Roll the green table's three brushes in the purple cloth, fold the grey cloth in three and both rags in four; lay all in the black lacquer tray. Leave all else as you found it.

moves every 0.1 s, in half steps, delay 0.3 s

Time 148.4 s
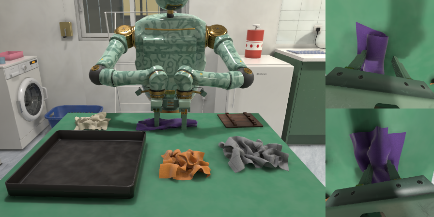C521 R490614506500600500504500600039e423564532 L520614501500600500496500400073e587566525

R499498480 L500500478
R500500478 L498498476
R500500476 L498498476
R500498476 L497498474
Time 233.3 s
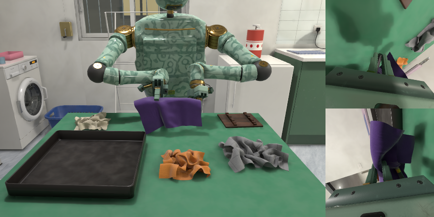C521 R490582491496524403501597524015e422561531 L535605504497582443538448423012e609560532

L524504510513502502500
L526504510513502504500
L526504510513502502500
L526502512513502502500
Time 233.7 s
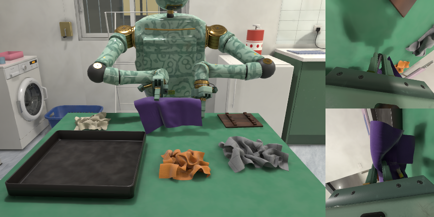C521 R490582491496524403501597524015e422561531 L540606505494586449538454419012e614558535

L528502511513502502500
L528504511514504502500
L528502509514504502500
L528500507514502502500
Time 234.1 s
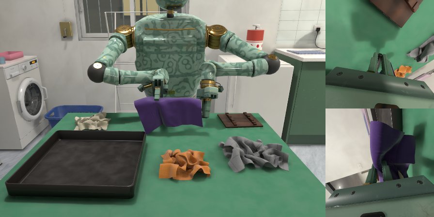C521 R490582491496524403501597524015e422561531 L545607507491590457537463415012e621554539

L528498509514502500500
L530498511514504500500
L530498511516504501500
L532498511516504501500
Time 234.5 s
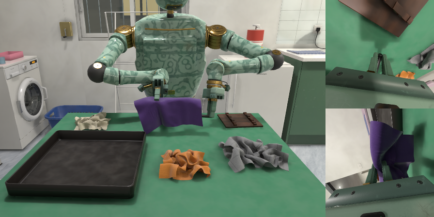C521 R490582491496524403501597524015e422561531 L551607509489594467535473410012e626550544

L532498511516504499500
L530498511516504499500
L528498509516504499500
L526498508514504500500
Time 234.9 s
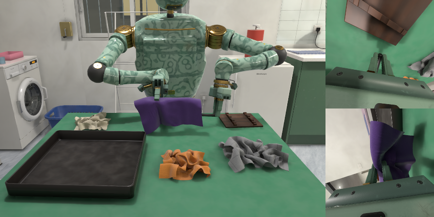C521 R490582491496524403501597524015e422561531 L558607512487597479532484407012e631546549

L524498508514504500500
L520498509512504500500
L515498505506502501500
hold
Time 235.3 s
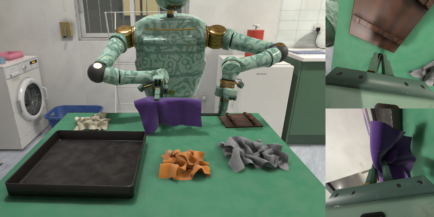C521 R490582491496524403501597524015e422561531 L564607514487599491529495404012e634543552

L502498502502500500500
hold
hold
hold
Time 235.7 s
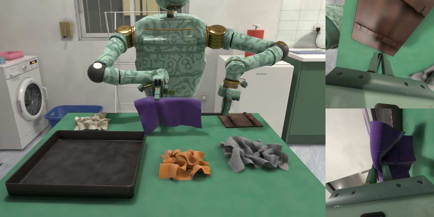C521 R490582491496524403501597524015e422561531 L567607515486599496528500404012e635541554

hold
hold
hold
hold
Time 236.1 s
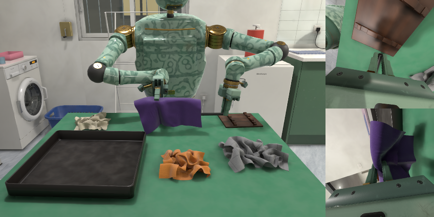C521 R490582491496524403501597524015e422561531 L567607515487599496528500404012e635541554

hold
hold
hold
hold
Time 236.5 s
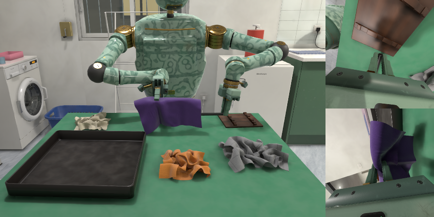C521 R490582491496524403501597524015e422561531 L567607515487599496528500404012e635541554

hold
hold
hold
R501496506508500501500 L510498496500502500500
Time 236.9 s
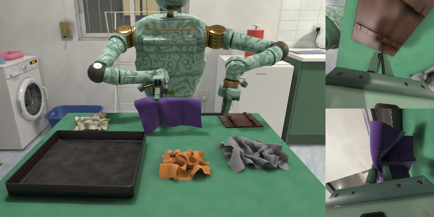C521 R490582491496524403501597524015e422561531 L567607515487599496528500404012e635541554

R504492511514500500500 L519496495500504500500
R507488515518500499500 L529494493500506500500
R507486517522500500500 L535494490500508498500
R507484519526500499500e508508501 L539492489500510498500
R508484521528500499500 L540492487500510498500
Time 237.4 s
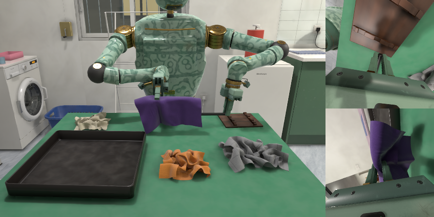C521 R491581492496531405501595531015e422561531 L570606514487599497526500403012e636541555

R510482523530502499500 L542492486500510498500
R508484523532502498500e530528507 L542492486502510498500
R508486525530500499500e525502494 L542494485502510498500
R510488525530500499500e516462475 L538494485500510498500
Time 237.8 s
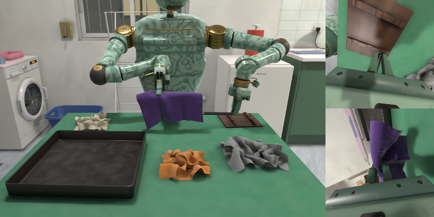C521 R492578497497550414501587550015e424564532 L578605511488599498518500402012e638538559

R508492523530500499500e506430462 L534496486499508496500
R506494525530500499500e500420464 L530496487499506496500
R505498528530500499500e499428472 L524498486500506498500
R506498532530502499500e500440480 L520498486500506498500
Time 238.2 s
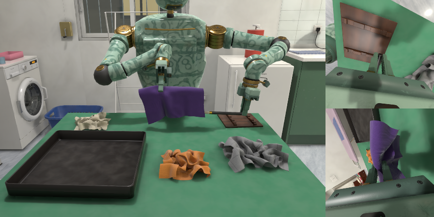C521 R495575502497569428503572569015e429564530 L587603507489599499511500401012e639536562

R506500535532502498500e502446486 L520498484499506496500
R509500537532500498500e502452489 L519498482499506494500
R509502539532500498500e503460491 L517500481499506494500
R507502541530500499500e507474495 L517500481499506494500
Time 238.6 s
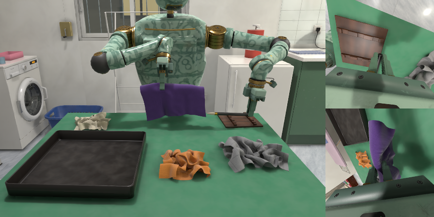C521 R496575508498583445503555583015e429548524 L593603504491600500506500400012e639536562

R507502541530500499500 L517498481499506494500
R507502539530500499500 L515498481499506496500
R506502535528500499500 L513498481501504496500
R508502533526500499500 L511500484501504496500
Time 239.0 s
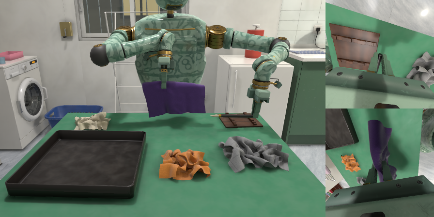C521 R498575517499594466503534594015e430540522 L597603500495600500501500400012e638537559

R507504529524500500500 L510500486499504496500
R504504526522500498500 L508498490
R503504520520500499500 L505498493500502498500
R502506512516500499500e501518504 L501498496500502498500
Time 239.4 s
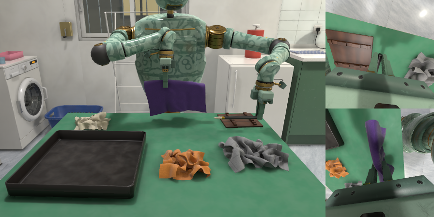C521 R500576524499599486504514599015e431539521 L599603495498600500498500400012e637537557

R501510504512500500500 L502500498
R500514500510502498500
R499518496508500499500
R499522494508500501500
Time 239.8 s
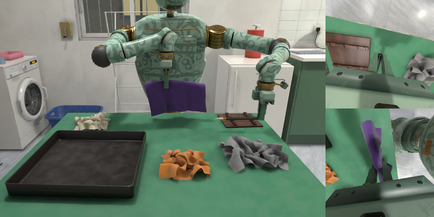C521 R501578528500600500503500600015e431541522 L601603494500600500496500400012e636538556

R499524492506500501500
R498526490504500499500
R498526486504500499500
R497528482506500499500
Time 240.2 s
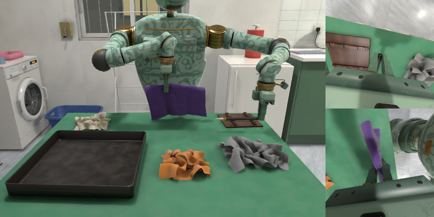C521 R501582526500600507504493600015e431545523 L601603494500600500496500400012e636538556

R498530476506500499500e504534510
R499528470504500499500e506534509
R498528466504500499500
R498530464
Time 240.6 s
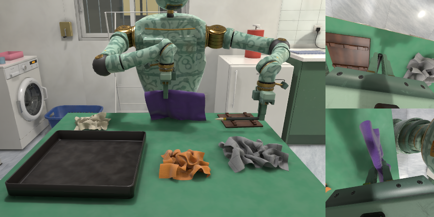C521 R500589523500599511504489599015e430551525 L601603494500600500496500400012e636538556

R497530462502500500500
R497530462504500499500
R497530462
R498528464502500500500
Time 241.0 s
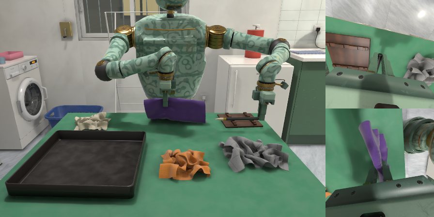C521 R500595515500599515504485599015e432558527 L601603494500600500496500400012e636538556

R498526468e520524511
R498526466502500500500
R500526465
R498526464500500500500
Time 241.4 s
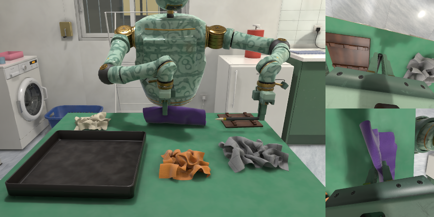C521 R499602506500598518504482598015e435562528 L601603494500600500496500400012e636538556

R498526468500500500500
R499522470500500500500
R500518476
R499516482500500498500
